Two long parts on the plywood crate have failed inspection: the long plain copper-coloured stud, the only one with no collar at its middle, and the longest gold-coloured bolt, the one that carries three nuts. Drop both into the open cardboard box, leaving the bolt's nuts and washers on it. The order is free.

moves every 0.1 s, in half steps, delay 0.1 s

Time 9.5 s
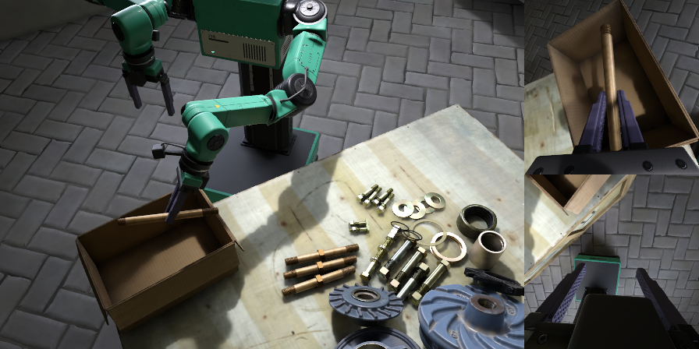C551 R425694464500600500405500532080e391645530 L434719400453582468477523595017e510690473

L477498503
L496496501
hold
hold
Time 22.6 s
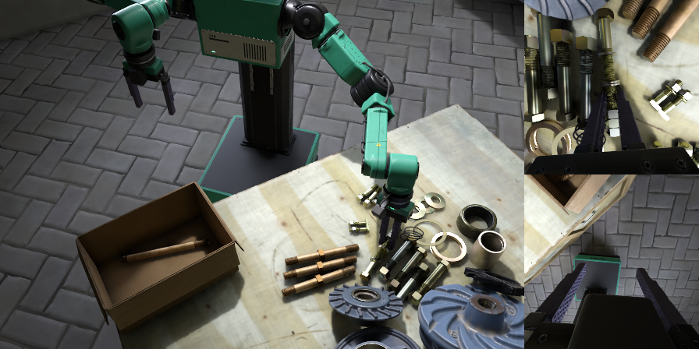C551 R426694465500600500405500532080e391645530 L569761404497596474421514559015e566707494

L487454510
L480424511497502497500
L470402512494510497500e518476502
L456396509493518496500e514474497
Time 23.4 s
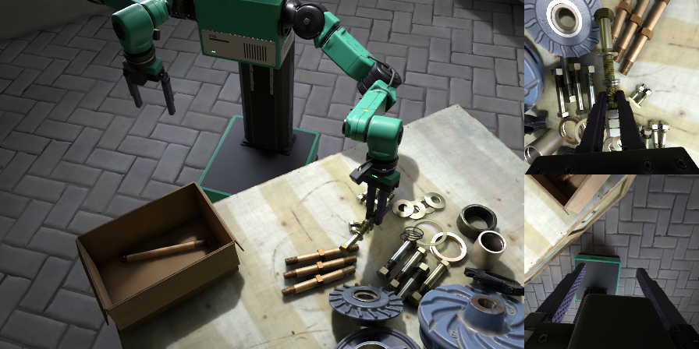C551 R426694465500600500405500532080e391645530 L556734406499595469431522569015e570702494

L404448496489526494500
L400456494490524496500
L395462493489522497500
L394470491489522497500
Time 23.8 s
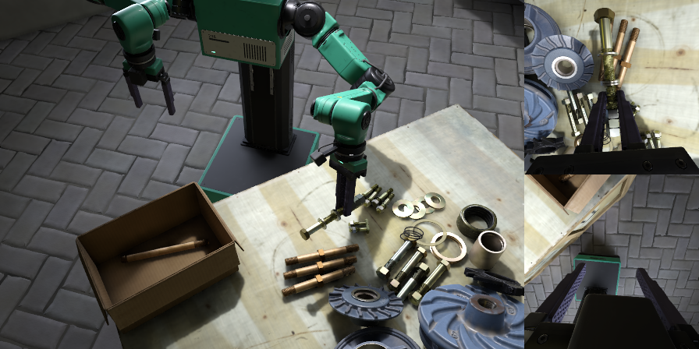C551 R426694465500600500405500532080e391645530 L538724405497593463445529578015e563702488

L394476491489520497500
L394480491489518497500
L394482491490516498500
L394486489490516498500e442492472
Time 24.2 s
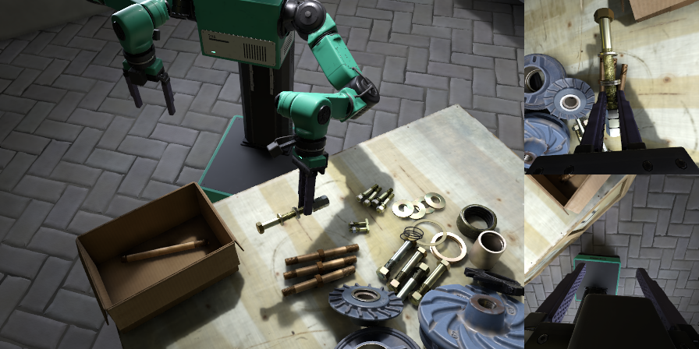C551 R426694465500600500405500532080e391645530 L513718402494590457460538584015e552703481

L394488489490514498500e441490474
L394492489492512500500e437490478
L394494489492512500500
L394494486492512500500
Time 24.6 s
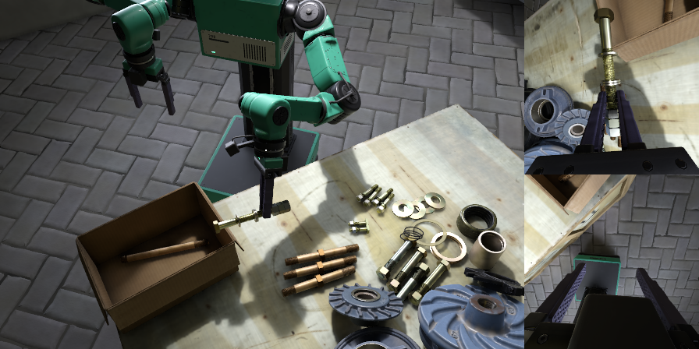C551 R426694465500600500405500532080e391645530 L490717399491588452470543585015e539701476

L396498487492510500500
L396500487492510500500
L396502487492510500500
L398504484493508501500
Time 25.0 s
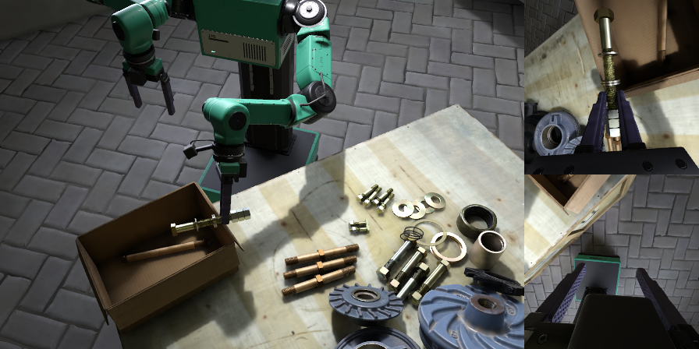C551 R426694465500600500405500532080e391645530 L467717396489585449477548585015e522698473

L405504486493506501500
L425502489493506501500
L449502494
L477500497
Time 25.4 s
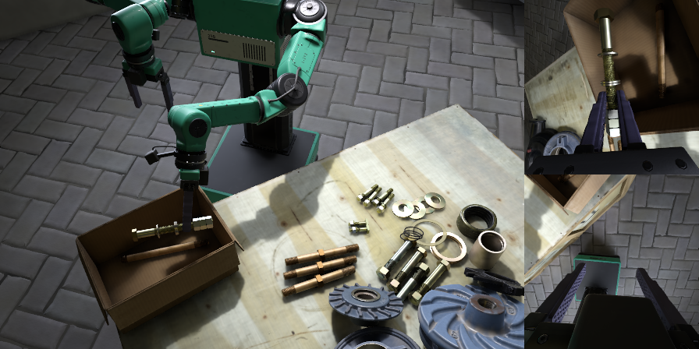C551 R425694465500600500405500532080e391645530 L446719393487583446482552583015e506691475

L496498501
hold
L504496504499500501500
L503496503
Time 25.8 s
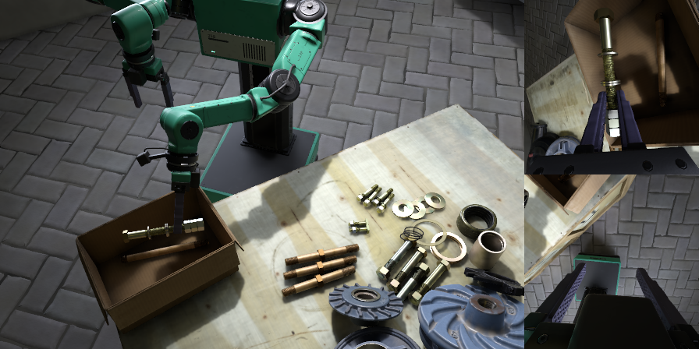C551 R426694465500600500405500532080e391645530 L443719392486582445482552583015e502690476

hold
hold
L499520504e500504500
L493548504500500500500e493514504
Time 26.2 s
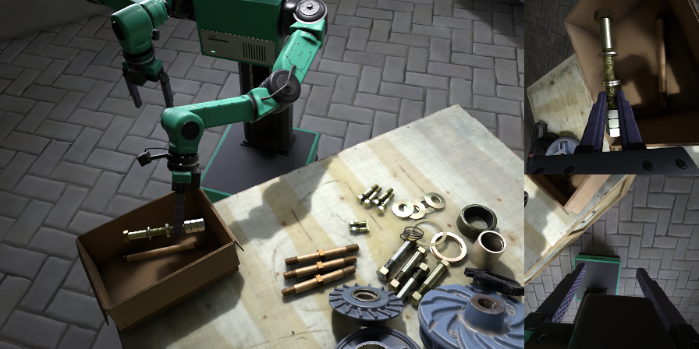C551 R426694465500600500405500532080e391645530 L443719392486582445482553583015e503690476

L491576503501500499500e486520508
L490592504
L493592504501500499500
L494582506
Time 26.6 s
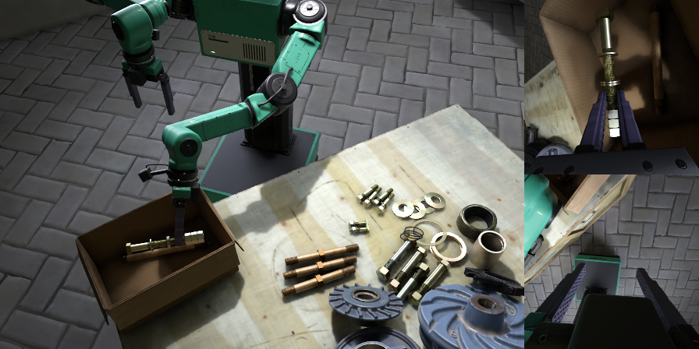C551 R425694465500600500405500532080e391645530 L441735392487583446483552584015e501695477

R501498504 L496558504
L500540503500500500525
L501518504
hold
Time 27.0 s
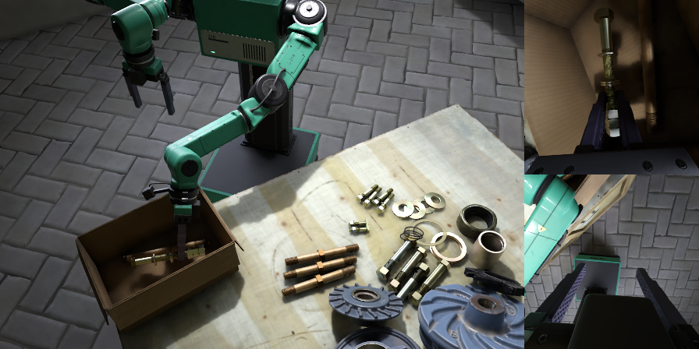C551 R425694465500600500405500532080e391645530 L440750392488584447483551584015e495697481

hold
hold
hold
hold
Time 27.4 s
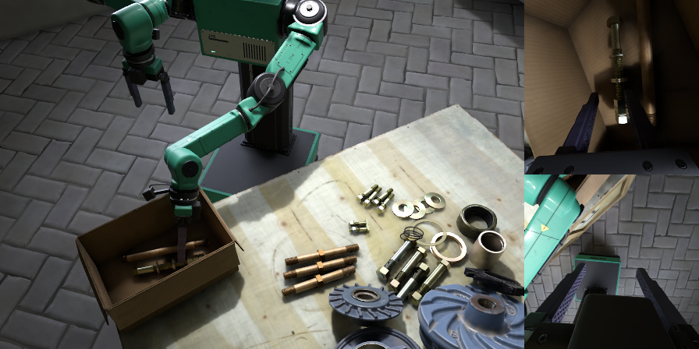C551 R426694465500600500405500532080e391645530 L440750392487584446483551584040e495697481

hold
L504498504
L506498503
L506498503
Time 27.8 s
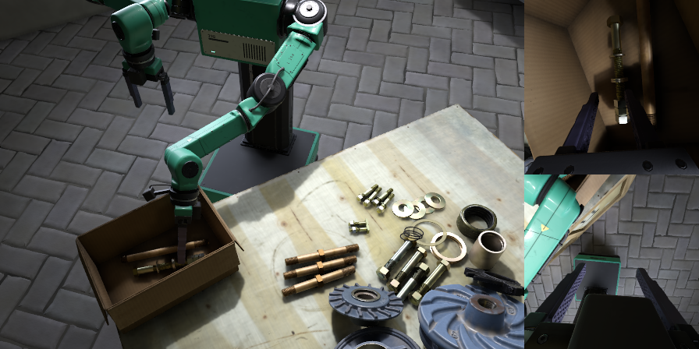C551 R426694465500600500405500532080e391645530 L440750392488584447483551584040e495697481

hold
hold
hold
L501474504
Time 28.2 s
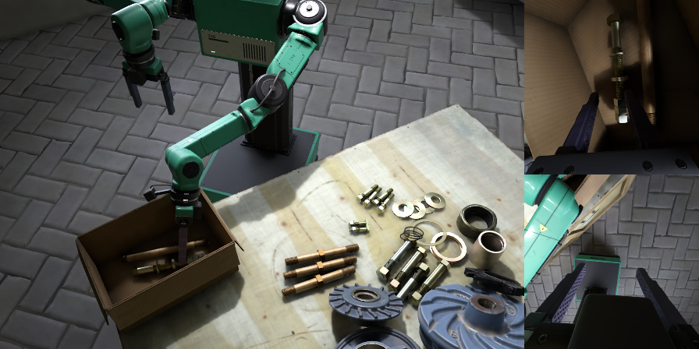C551 R426694465500600500405500532080e391645530 L440751392488584447483551584040e496698481

L501446507
L504418510501500501500
L506402511e520472480
L507394513
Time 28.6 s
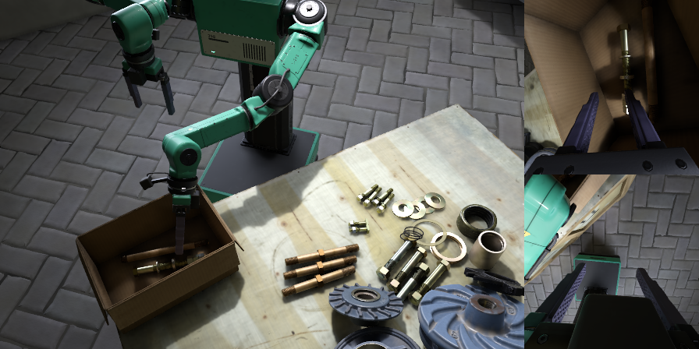C551 R426694465500600500405500532080e391645530 L440738393487584447483551584040e499696479

L505396514501500501540
L503418514
L504442510
L504470507501500499500
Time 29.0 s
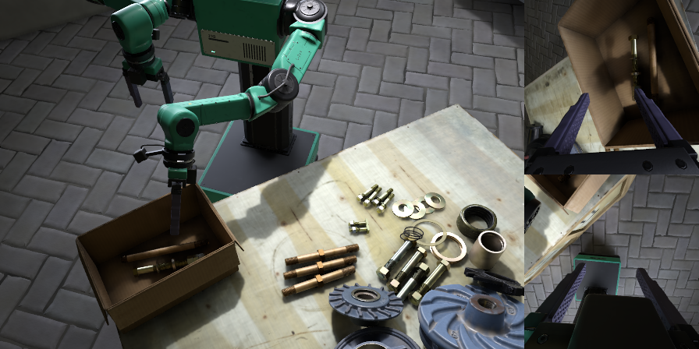C551 R426694465500600500405500532080e391645530 L441719396486584447483550585080e501690476

hold
hold
hold
L501498501
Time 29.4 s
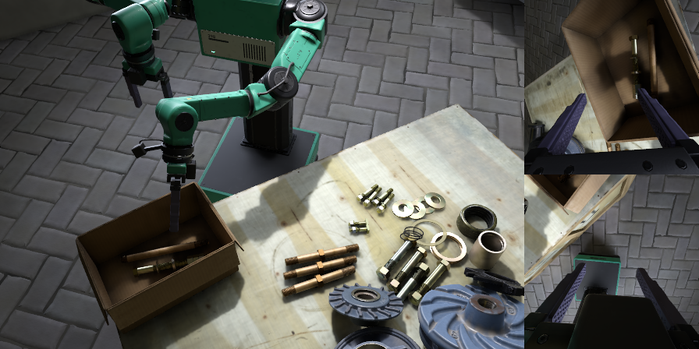C551 R426694465500600500405500532080e391645530 L441716396487584448483550585080e501688476

hold
hold
hold
hold
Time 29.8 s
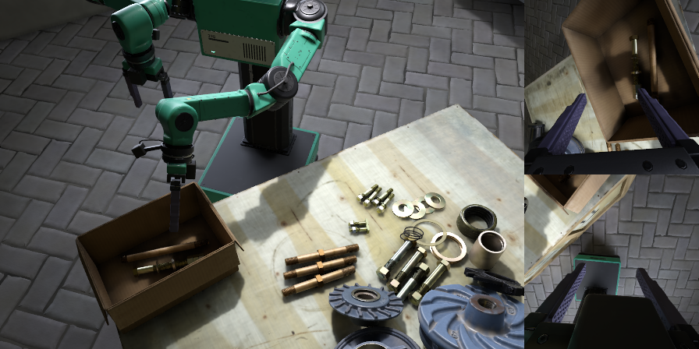C551 R426694465500600500405500532080e391645530 L441716396487584448483550585080e501688476

hold
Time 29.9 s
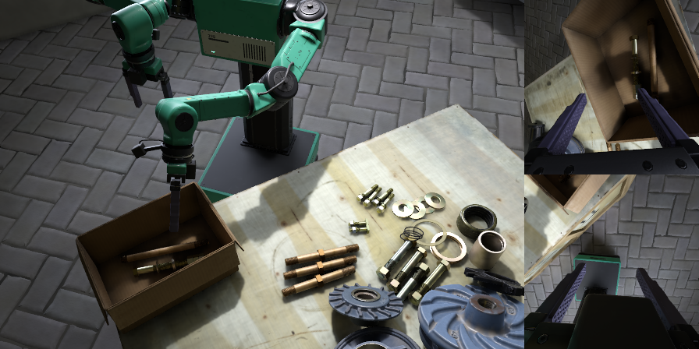C551 R426694465500600500405500532080e391645530 L441716396487584448483550585080e501688476

L501498501
hold
hold
L500498503
done
